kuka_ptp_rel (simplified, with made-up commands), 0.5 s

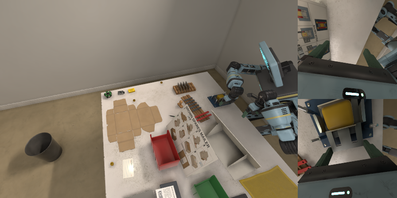R joints 133 -5 -91 89 -87 98 -24, 438 82 49, 8 -16 -98, -88 -48 1, 96. L joints 156 71 -79 127 124 -113 4, 345 314 222, 0 -2 -100, -88 -48 1, 107. Torso joints 262. Base. Camera 897 1072 1107, 18 -63 -75, -97 -24 -3

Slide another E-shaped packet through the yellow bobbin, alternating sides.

R: PTP_REL {A1 -0.61, A2 4.98, A3 0.21, A4 2.50, A5 -0.18, A6 -0.65, A7 -2.44}
R: GRIP(81.6)
L: PTP_REL {A1 -7.55, A2 -10.34, A3 -4.60, A4 -11.90, A5 -9.06, A6 8.35, A7 -3.88}
L: GRIP(109.8)
